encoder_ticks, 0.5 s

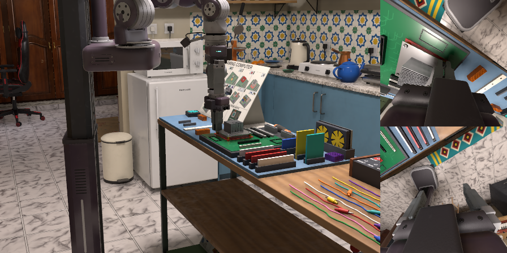R joints 39 6 41 110 0 23 -39, 292 -380 295, 0 0 -100, 0 -100 0, 94. L joints -26 68 13 99 -24 -2 -95, 374 34 68, 1 -2 -100, -58 81 -2, 8. Torso joints 912. Base. Camera 39 -1747 512, 12 96 -24, 99 -13 -1
2496,2121,2511,3295,2048,2312,1601,94,1757,2826,2197,3172,1775,2029,969,8,912,0,0,2048

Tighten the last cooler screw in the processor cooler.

2496,2123,2511,3293,2048,2313,1600,94,1759,2840,2169,3182,1638,2043,853,23,912,0,0,2048
